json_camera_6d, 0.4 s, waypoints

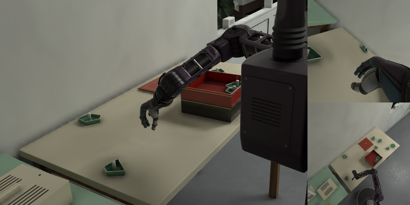R -13 79 1257, 3 90 43, -71 -29 65, 19, tips 13 24 105, 20 55 106, 5 55 105, -8 34 55, -18 33 50. Base. Camera 673, -8 -91 -40
{"arm": {"position": [-0.013, 0.079, 1.257], "rotation": [-0.707, 0.327, -0.627, -0.706, -0.286, 0.647], "gripper": 0.019, "thumb": [0.013, 0.024, 0.105], "index": [0.020, 0.055, 0.106], "middle": [0.005, 0.055, 0.105], "ring": [-0.008, 0.034, 0.055], "little": [-0.018, 0.033, 0.050]}, "base": [0.000, 0.000, 0.000]}

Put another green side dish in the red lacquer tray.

{"arm": {"position": [-0.127, 0.161, 1.173], "rotation": [-0.572, 0.363, -0.735, -0.819, -0.219, 0.530], "gripper": 0.019, "thumb": [0.013, 0.024, 0.105], "index": [0.020, 0.055, 0.106], "middle": [0.005, 0.055, 0.105], "ring": [-0.008, 0.034, 0.055], "little": [-0.018, 0.033, 0.050]}, "base": [0.000, 0.000, 0.000]}
